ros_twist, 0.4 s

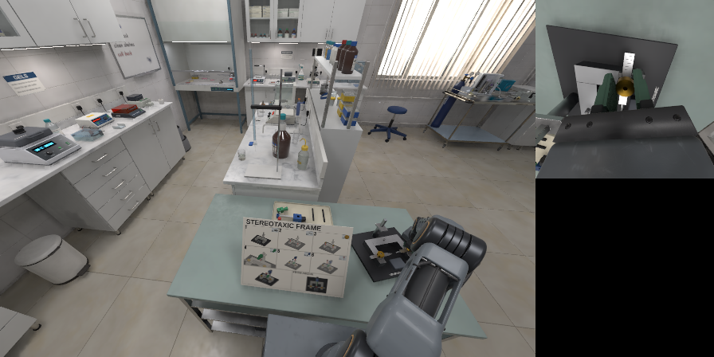R 533 -412 80, 18 -27 -95, -81 -58 1, 27. Base. Camera 24 177 830, 77 10 -63, 13 -99 0

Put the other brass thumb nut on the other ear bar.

twist: {linear: {x: 0.000, y: 0.000, z: 0.000}, angular: {x: 0.00, y: 0.00, z: 0.00}}
gripper: {position: 0.042}
cmd_vel: {linear: {x: 0.000, y: 0.000}, angular: {z: 0.000}}
